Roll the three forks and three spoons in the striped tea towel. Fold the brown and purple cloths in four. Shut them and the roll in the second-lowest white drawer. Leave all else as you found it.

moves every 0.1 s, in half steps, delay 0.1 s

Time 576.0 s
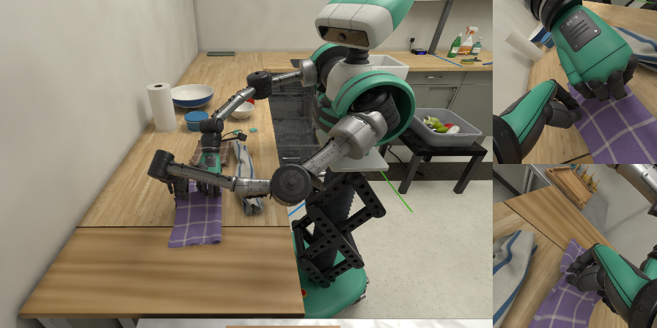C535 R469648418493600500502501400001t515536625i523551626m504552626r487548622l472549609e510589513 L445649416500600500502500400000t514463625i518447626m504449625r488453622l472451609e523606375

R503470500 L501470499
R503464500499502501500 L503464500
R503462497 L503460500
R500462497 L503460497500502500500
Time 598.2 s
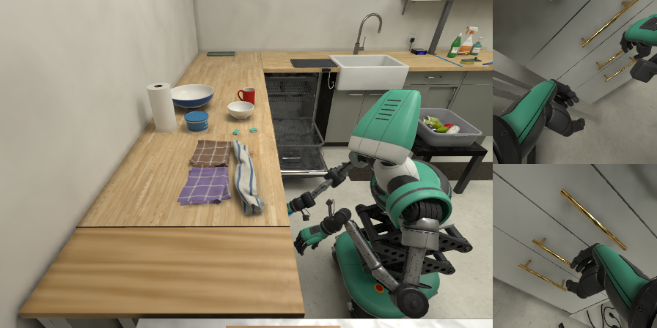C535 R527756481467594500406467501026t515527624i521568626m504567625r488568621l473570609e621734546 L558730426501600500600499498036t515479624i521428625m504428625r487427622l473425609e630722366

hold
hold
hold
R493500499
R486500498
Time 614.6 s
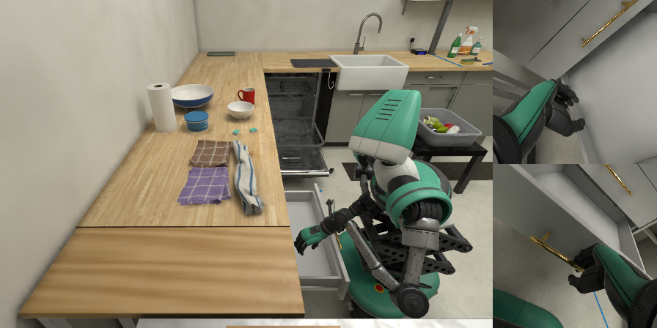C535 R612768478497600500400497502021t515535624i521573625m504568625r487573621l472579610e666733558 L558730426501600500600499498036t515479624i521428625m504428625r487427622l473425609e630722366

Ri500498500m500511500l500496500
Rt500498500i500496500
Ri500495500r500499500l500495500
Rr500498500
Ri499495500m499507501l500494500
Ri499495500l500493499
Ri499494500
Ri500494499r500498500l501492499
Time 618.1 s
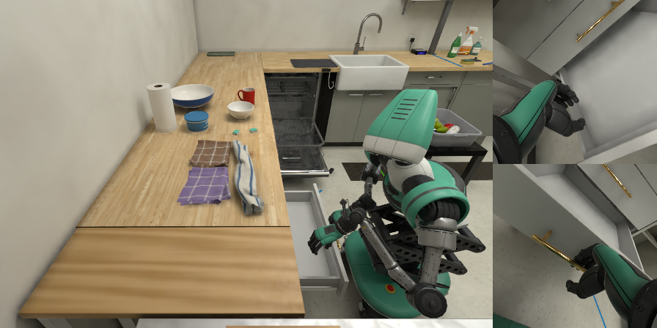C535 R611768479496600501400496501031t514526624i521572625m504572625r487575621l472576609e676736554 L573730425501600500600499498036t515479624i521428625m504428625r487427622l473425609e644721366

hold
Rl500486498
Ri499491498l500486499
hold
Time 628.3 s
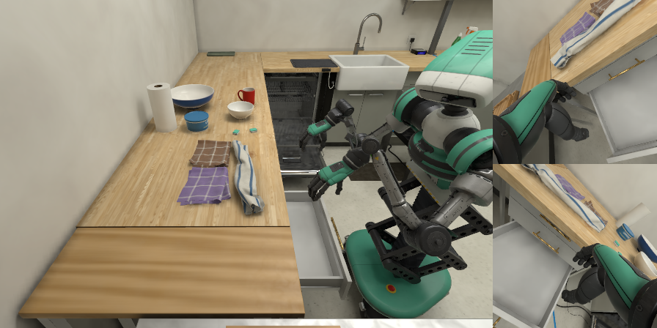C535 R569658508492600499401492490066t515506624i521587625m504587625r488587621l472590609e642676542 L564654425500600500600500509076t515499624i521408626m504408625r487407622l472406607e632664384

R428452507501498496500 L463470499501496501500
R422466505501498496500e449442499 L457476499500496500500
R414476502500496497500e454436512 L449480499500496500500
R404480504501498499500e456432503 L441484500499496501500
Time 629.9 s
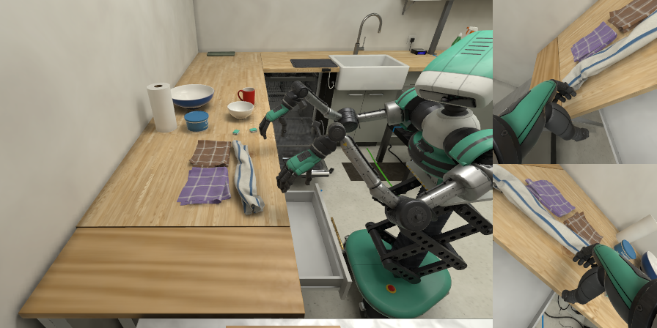C535 R527644510500600500401500484066t515506624i521587625m504587625r488587621l472590609e617641539 L537645424500600500599500516076t515499624i521408626m504408625r487407622l472406607e618649393

B513500500
B519500500
B524500500
B528500500
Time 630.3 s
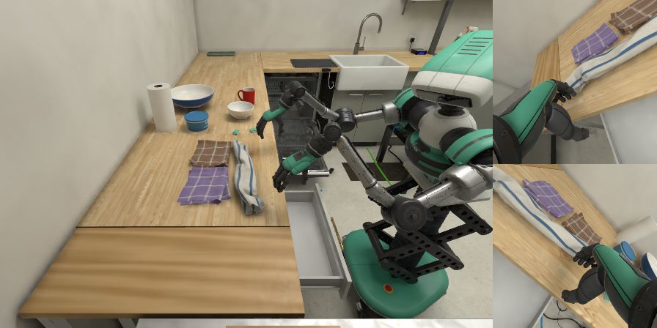C535 R522643510500600500401500484066t515506624i521587625m504587625r488587621l472590609e612641539 L532644425500600500599500516076t515499624i521408626m504408625r487407622l472406607e613649393

B531500499
B534500499
B535500500
B534500500
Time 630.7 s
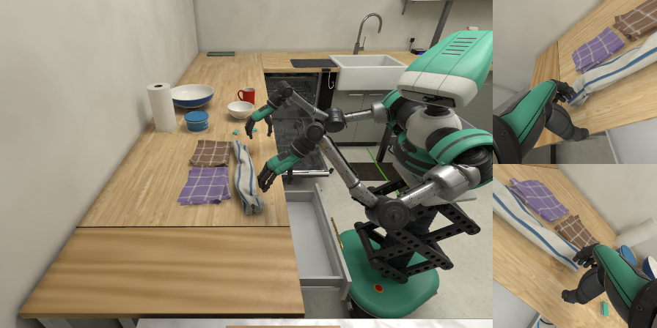C535 R509643511500600500401500484066t515506624i521587625m504587625r488587621l472590609e599641539 L520644425500600500599500516076t515499624i521408626m504408625r487407622l472406607e600649394

B532500500
B530500500
B526500500
B521500499
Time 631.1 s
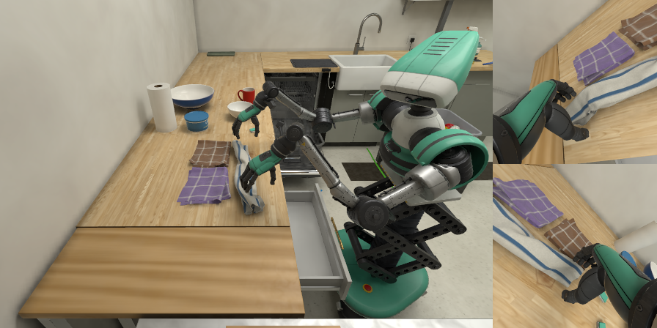C535 R495644511500600500401500484066t515506624i521587625m504587625r488587621l472590609e586641540 L506645426500600500599500516076t515499624i521408626m504408625r487407622l472406607e587649394

B515500499
B509500500
hold
hold
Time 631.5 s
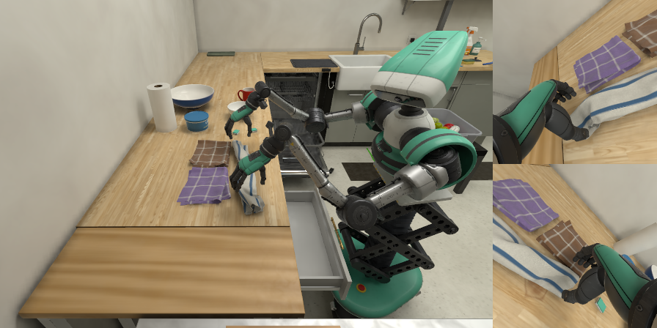C535 R488644512500600500401500484066t515506624i521587625m504587625r488587621l472590609e579641540 L498645426500600500599500516076t515499624i521408626m504408625r487407622l472406607e580649395

hold
hold
hold
R500508500 L500506500
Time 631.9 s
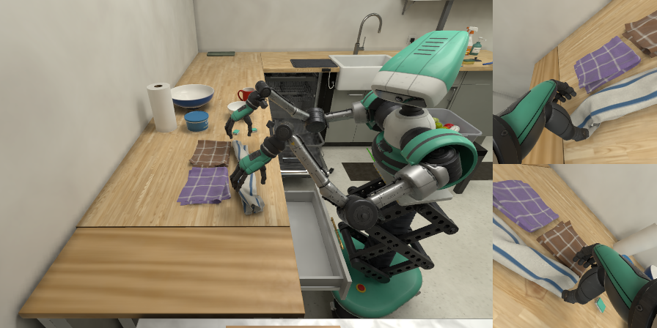C535 R489643512500600500401500484066t515506624i521587625m504587625r488587621l472590609e579641540 L499645426500600500599500516076t515499624i521408626m504408625r487407622l472406607e580649395

R503514500 L503514500
R504524498 L504526498
R504532496 L503534497
R504538496 L501536496
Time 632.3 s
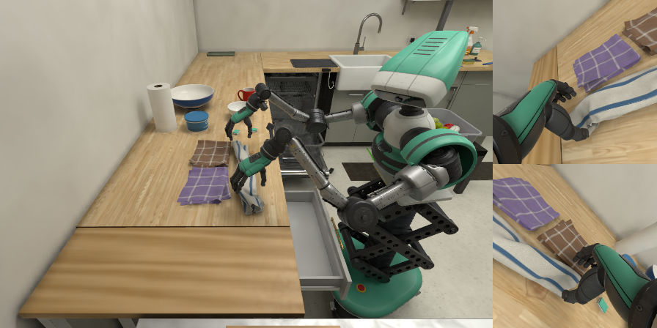C535 R489646512500600500401500484066t515506624i521587625m504587625r488587621l472590609e580643540 L499648426500600500599500516076t515499624i521408626m504408625r487407622l472406607e581651394

R503538497 L503536497
R503536497 L504536498
R504536498 L503536500
R504530498 L501530499
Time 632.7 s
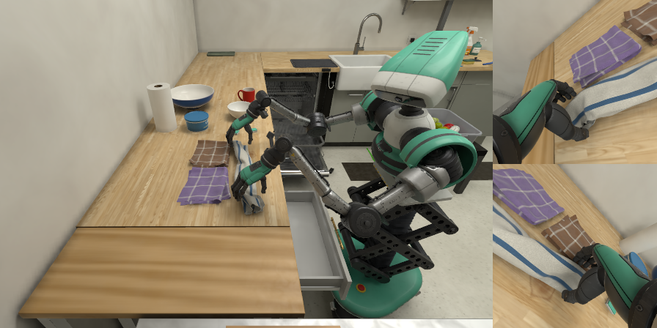C535 R490654511500600500401500484066t515506624i521587625m504587625r488587621l472590609e582648541 L500655425500600500599500516076t515499624i521408626m504408625r487407622l472406607e584655393

R501522499 L501520499
R501510499 L501510499
hold
hold
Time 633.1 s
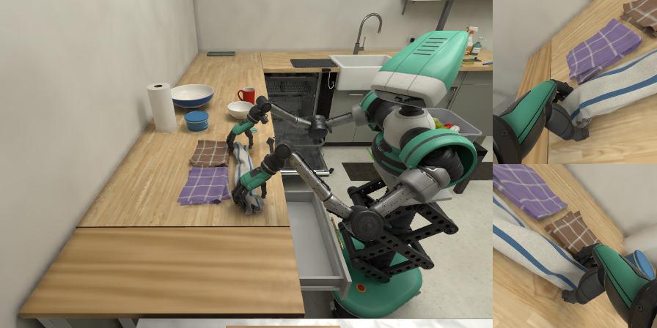C535 R490659510500600500401500484066t515506624i521587625m504587625r488587621l472590609e583651541 L500660425500600500599500516076t515499624i521408626m504408625r487407622l472406607e586658392

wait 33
R500500500 L501500501
R500502500 L501502501
R500504500 L500504500
R500504500 L500504500
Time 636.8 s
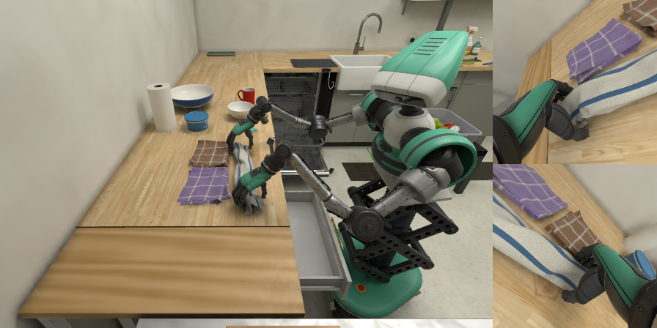C535 R490659510500600500401500484066t515506624i521587625m504587625r488587621l472590609e583651541 L500660425500600500599500516076t515499624i521408626m504408625r487407622l472406607e586658392

R501504501 L500504500
R501504501
L500504500
R500502500
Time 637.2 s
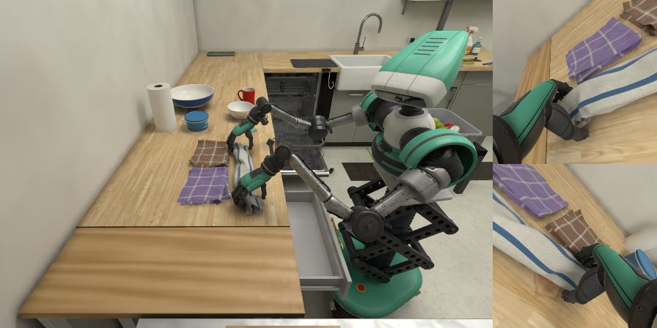C535 R490661511500600500401500484066t515506624i521587625m504587625r488587621l472590609e583652541 L500661425500600500599500516076t515499624i521408626m504408625r487407622l472406607e586658392

R501504499 L501504499
R501506499 L501504499
R500504500 L501504501
R500504500 L501502501
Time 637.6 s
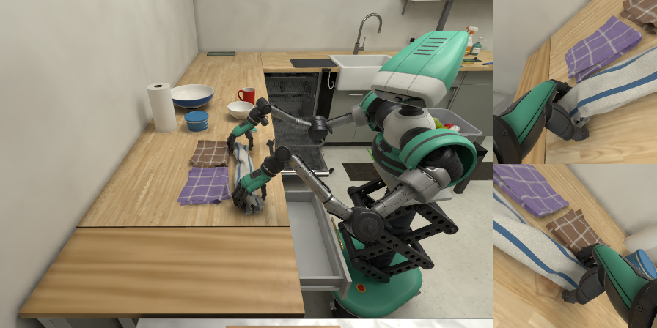C535 R490661510500600500401500484066t515506624i521587625m504587625r488587621l472590609e584652541 L500662425500600500599500516076t515499624i521408626m504408625r487407622l472406607e587659392

R500506500 L500502500
hold
Rm500501501
hold
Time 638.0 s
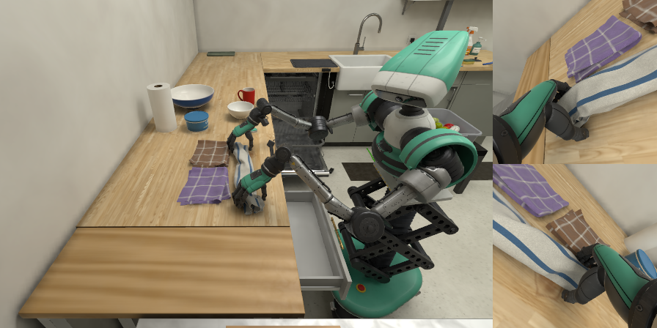C535 R490661510499600500401499484066t515506624i521587625m504587625r488587621l472590609e584653541 L500663425500600500599500516076t515499624i521408626m504408625r487407622l472406607e587659392

hold
Rt500506500i500495500m500495500r500495500l500496500 Lt500495500i500504500m500505500r500504500l500510502
hold
Rt500506500r500495500l500496500 Lt500495500i500504500m500505500r500505500l500509501
Rt500505500i500495500m500495500r500495500l500496500 Lt500495500i500504500m500505501r500505500l500506500
Rt500504500m500495500r500495500l500495500 L501502501t500495500i500504500m500505501r500505500l500505500
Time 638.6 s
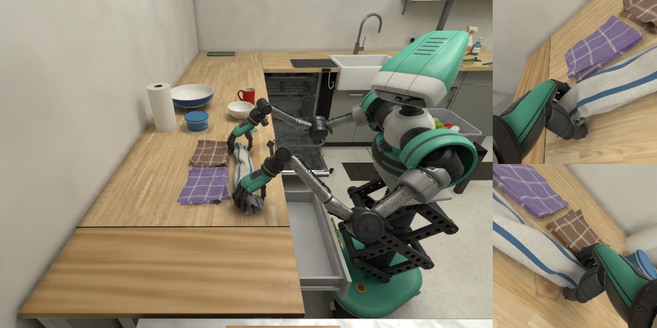C535 R490661510499600500401499484057t515512624i521585625m504583625r488582621l473585609e584653541 L500663425500600500599500516067t515494624i521412625m504411625r487412622l472416609e587659392

Rt500504500m500495500r500495500l500495500 Lt500495500i500505500m500505500r500505500l500506500
Rt500504500i500495500m500495500r500495500l500496500 L500504500t500495500i500505500m500505500r500505500l500506500
Rt500504500m500495500r499495500l500495500 Lt500496500i500505500m500505500r500505500l500505500
Rt500504500i500495500m500495500r499495500l500495500 Lt500496500i500505500m500505500r500505500l500505500
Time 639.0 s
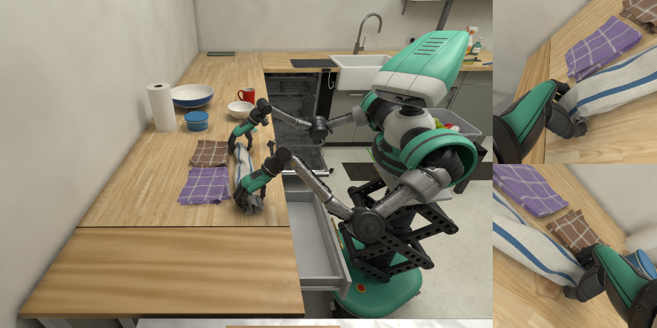C535 R490661510499600500401499484049t515515624i521582625m504577625r488576621l473579609e584653541 L500663425499600500599500516057t515489624i521418626m504416625r487418622l472424609e587659392

Rt500504500i500495500m500495500r500495500l500495500 Lt500496500i500505500m500505500r500505500l500505500
Rt500504500m500495500r500495500l500495500 Lt500496500i500505500m500505500r500505500l500505500
Rt500504500i500495500m500495500r500495500l500495500 Lt500495500i500505500m500505500r500505500l500505500
Rt500504500i500495500m500495500r500495500l500495500 Lt500495500i500505500m500505500r500505500l500505500
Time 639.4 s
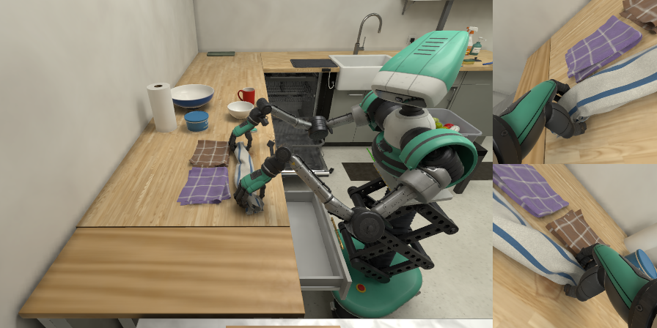C535 R490661510499600500401499484042t515518624i521579626m504571625r487570621l473573609e584653541 L500663425500600500599500516049t515486624i521422626m504421625r487424622l472430609e587659392

Rt500505500i500495500m500495500r500495500l500495500 Lt500495500i500506500m500505500r500506500l500505500
Rt500505500i500494500m500495500r500495500l500495500 L499506501t500495500i500506500m500505500r500506500l500505500
Rt500505500m500495500r500495500l500495500 Lt500495500i500506500m500505500r500506500l500505500
R500506500t500505500i500494500m500495500r500495500l500495500 L499504501t500495500i500506500m500505500r500506500l500505500
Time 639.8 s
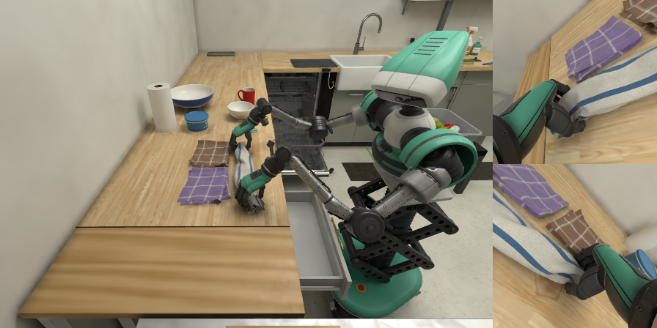C535 R490661510499600500401499484034t515522625i521576626m504566625r487564622l473566609e584653541 L500663425499600500599501516040t515482625i521427626m504428625r487431622l472436609e587659392

Rt500506500i500494500m500495500r500495500l500495500 Lt500494500i500507500m500505500r500506500l500505500
Rt500506500i500494500m500495500r500495500l500495500 Lt500494500i500507499m500505500r500506500l501505500
Rt500506500i500493500m500495500r500495500l500495500 Lt500494500i500508499m500505500r500506500l501505500
R501506501t500506500i500492500m500494500r500495500l500495500 Lt500494500i500508499m500505500r500506500l500505500
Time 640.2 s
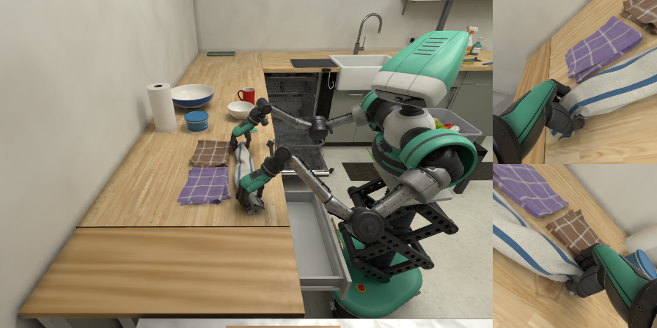C535 R490661510499600500401499484024t515527625i521572626m504560626r487558622l473560609e584652541 L500663425499600500599500516028t515476625i521433626m504434625r487439622l472442609e587659392

Rt500506499i500492499m500494499r500495500l500495500 Lt500494500m500505500r500506500l500505500
Rt500506499i500491499m500494499r500495500l500495500 Lt500493499i500505500m500505500r500506500l500505500
R500506500t500506499i500492499m500494499r500495500l500495500 Lt500492499i500504500m500505500r500506500l500505500
Rt500505500i500493500m500495500r500495500l500495500 Lt500492499i500505500m500505500r500506499
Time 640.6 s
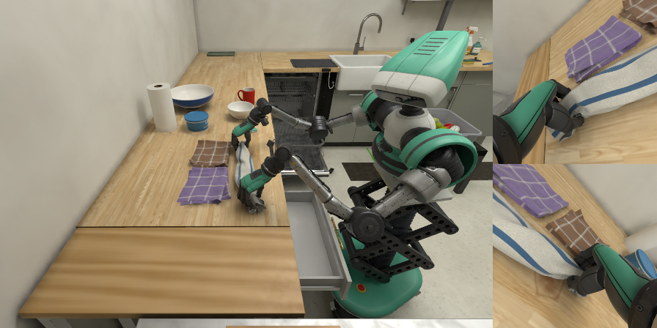C535 R490661511499600500401499484011t515533624i521564626m504554625r487551622l473554609e584653541 L500663425500600500599500516018t515472625i521440625m504440625r487446622l472449609e587659392

Rt500505500i500493500m500495500l500496500 L500504500t500493500i500505500m500505500r500506499
Rt499506500i500493500m500494500 Lt500493500i500505500m500505500
Rt499507499i500492499 Lt500493500i500506500m500505500
R500508500t499502499i500491499m501498499 Lt500492499i500506499m500506499
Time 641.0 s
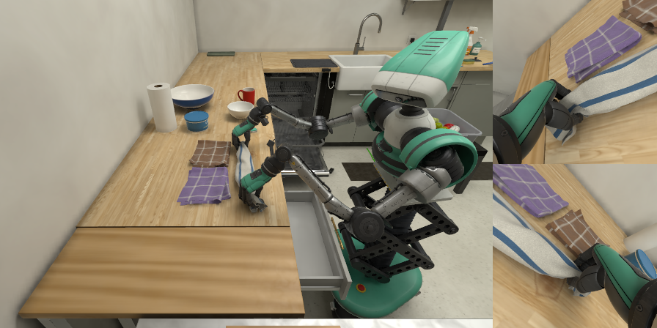C535 R490661511499600500401499484005t516535625i521558627m503550627r487548622l473549609e584652541 L500662425500600500599500516007t515467625i521444626m504445626r487452621l472451609e587659392

Ri500491499 Lt500491499i500507499m500506500
R500508500i500491498 Lt500492499i500507498m500506499
R500506500t500513497i500493497m500495498 Lt500493498i499505499m500502499
Rt501523493i499489496m500493497 Lt501483495i499508497m500505497
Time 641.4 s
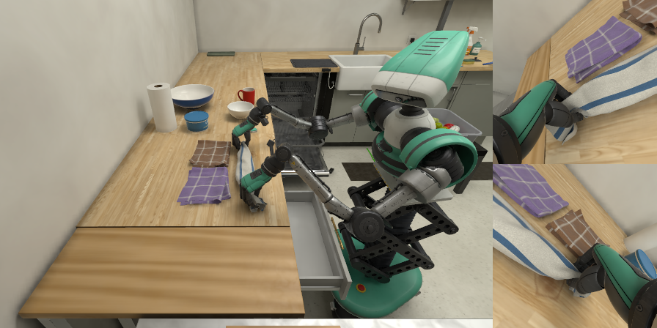C535 R490661511499600500401499484003t515533625i521552626m504550626r487547622l473549609e584652541 L500662425500600500599500516003t515466626i522448626m504449627r487453621l472451609e587659392

Rt503532487i498486493m501490495 L500504500t502473490i498513495m500507496
Lt503466486i498517493m500510495
hold
hold
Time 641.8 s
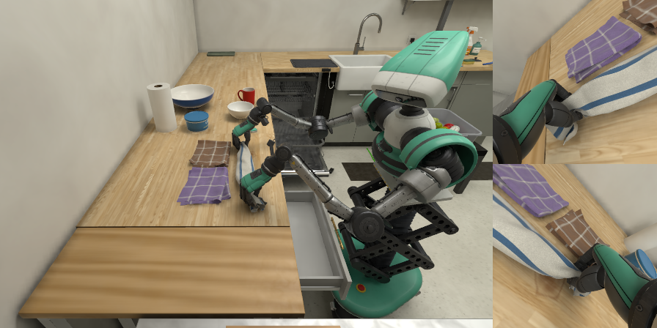C535 R490661511500600500401500484001t516536625i519552626m506550627r487547622l473549609e584652541 L500662425500600500599500516001t515464626i522447626m503449626r487453621l472451609e587659392

hold
L497506500m503510495
hold
hold
hold
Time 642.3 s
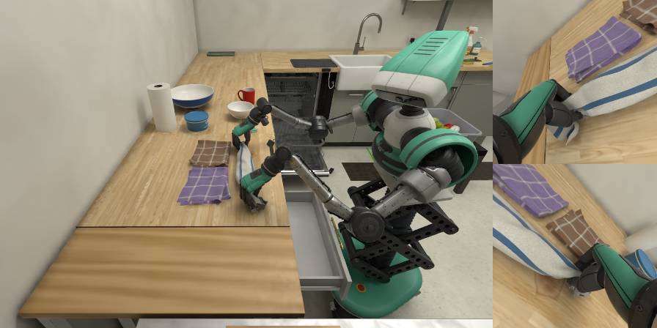C535 R490661511500600500401500484001t516536625i518552625m506551627r487547622l473549609e584652541 L500662425500600500599500516000t515463626i522448626m504448626r487453621l472451609e586659392

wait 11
L500504500
hold
L499506501
hold
hold
hold
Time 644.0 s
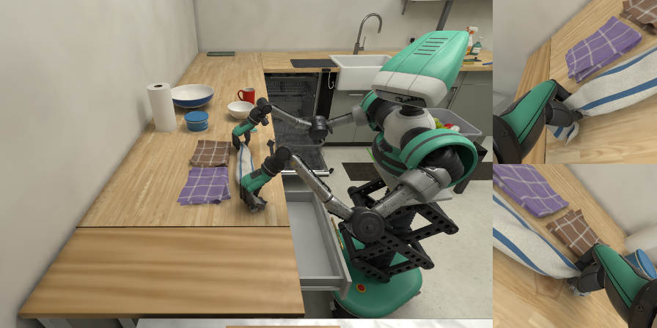C535 R490661511500600500401500484001t516536625i518552625m506551627r487547622l473549609e584652541 L500662425500600500599500516000t516463626i522448626m504448626r487453621l472451609e586659392

hold
hold
hold
hold
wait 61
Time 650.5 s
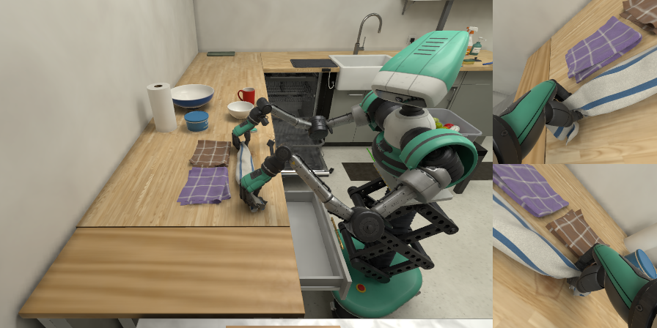C535 R490661511500600500401500484001t516536625i518552625m506551627r487547622l473549609e584652541 L500662425500600500599500516000t516463626i522448626m504448626r487453621l472451609e586659392

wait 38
R499502499 L500500500
R500496500 L500494500
R500486500499500499500 L499484501
R500476500 L500476500
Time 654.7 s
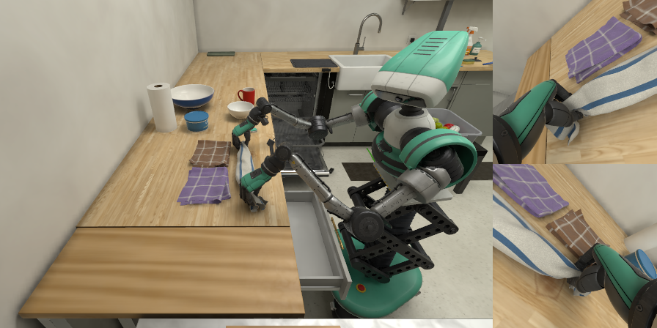C535 R490661511500600500401500484001t516536625i518552625m506551627r487547622l473549609e584652541 L500661425500600500599500516000t516463626i522448626m504448626r487453621l472451609e586659392

R503472500 L501472501
R504472501500502500500 L503472500
R504474501 L503472500499500499500
R504474501 L503472500499502499500
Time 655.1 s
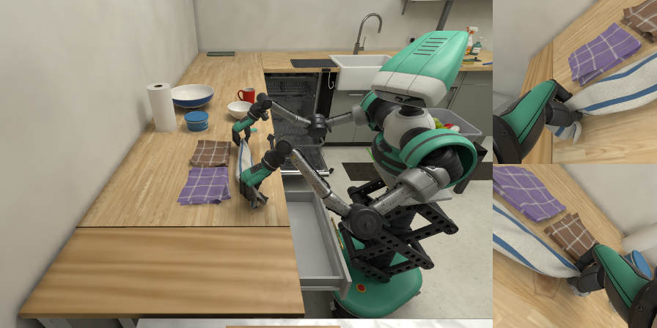C535 R491655511500600500401500485001t516536625i518552625m506551627r487547622l473549609e582650541 L500656425500600500599500516000t516463626i522448626m504448626r487453621l472451609e584656393

R504474501 L501474501
R506472503500502500500 L503476500
R509474502 L506474500
R510472504 L507472501500502500500
